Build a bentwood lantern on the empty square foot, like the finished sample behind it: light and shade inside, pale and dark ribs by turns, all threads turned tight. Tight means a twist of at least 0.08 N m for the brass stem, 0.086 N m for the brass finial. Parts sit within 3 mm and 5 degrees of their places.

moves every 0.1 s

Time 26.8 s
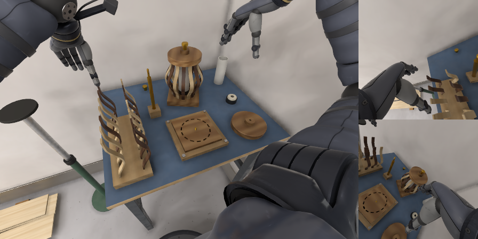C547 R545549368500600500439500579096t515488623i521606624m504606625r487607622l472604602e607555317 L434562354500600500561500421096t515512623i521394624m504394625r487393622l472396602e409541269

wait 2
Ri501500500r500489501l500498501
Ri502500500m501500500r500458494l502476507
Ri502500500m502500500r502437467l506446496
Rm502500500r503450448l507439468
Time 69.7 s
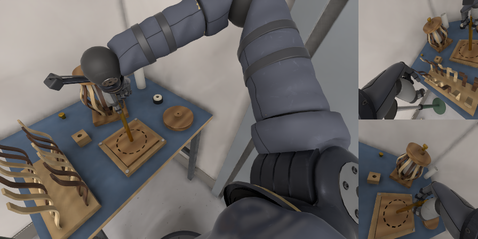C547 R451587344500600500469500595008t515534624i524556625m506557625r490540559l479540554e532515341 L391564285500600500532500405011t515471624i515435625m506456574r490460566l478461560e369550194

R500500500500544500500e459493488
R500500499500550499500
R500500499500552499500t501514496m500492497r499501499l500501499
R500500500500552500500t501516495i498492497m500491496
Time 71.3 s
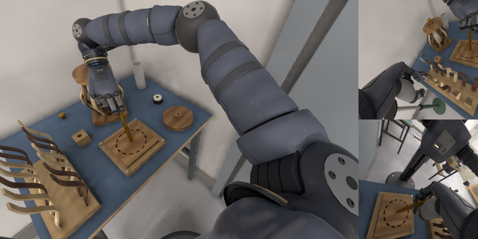C547 R451588344500600500527500404007t515534624i523556625m505557625r490543556l478542551e512527341 L391565285500600500532500405011t515471624i515435625m506456574r490460566l478461560e369550194

R500500500500552501500t500514495i499492497m500490495
R500500501500551501500t501517494i498492497m500490495
R500499501500544501500i498492497
R501499500500535500500
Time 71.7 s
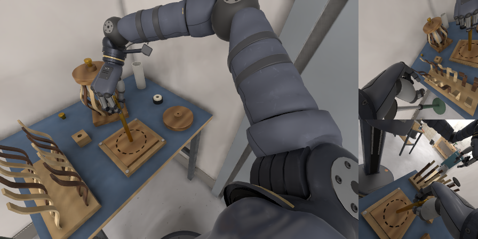C547 R451588344500600500455500411007t515534624i524556625m506556625r490543556l478542551e531523345 L391565285500600500532500405011t515471624i515435625m506456574r490460566l478461560e369550194

R501500500500526500500e525496501
R500499500500518501500
R501499500500509501500t500514496i499493498m500491496
Rt500511497i499495498m500492496
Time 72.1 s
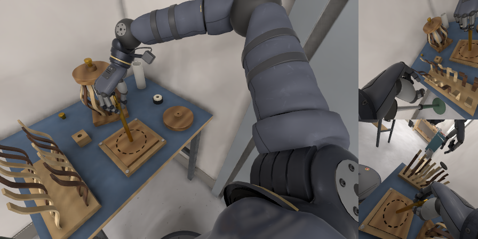C547 R451588344500600500431499427007t515534624i524556625m506557625r490543556l478542551e539521345 L391565285500600500532500405011t515471624i515435625m506456574r490460566l478461560e369550194

hold
R500500500
Rt500509497i499496498m499494497
Rt500503499i500499500m500498499
Rt500499500i500501500m500501500
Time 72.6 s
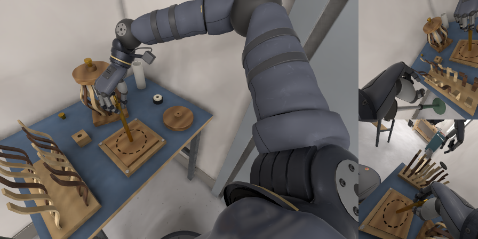C547 R451588344499600500431499428009t515533624i524556625m506557625r490543556l478542551e539521345 L391565285500600500532500405011t515471624i515435625m506456574r490460566l478461560e369550194

Rt500498500i500502500m500502500
Rt500497500i500503500m500503500
R500500500500496500500t500496500i500504500m500504500
R500500500500491500500t500494500i500508500m500508500r500500503l501498502
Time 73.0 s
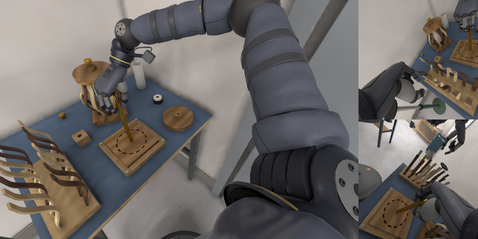C547 R451588344499600500434499425017t515529624i524560625m506561625r490543556l478542551e538522345 L391565285500600500532500405011t515471624i515435625m506456574r490460566l478461560e369550194

R500500500500486500500t500497500r500499504l500499503
R500500500500481500500r500498507l500498506
R500500500500473499500m500501500r500499504l500500504
R500500499501465499500r500501503
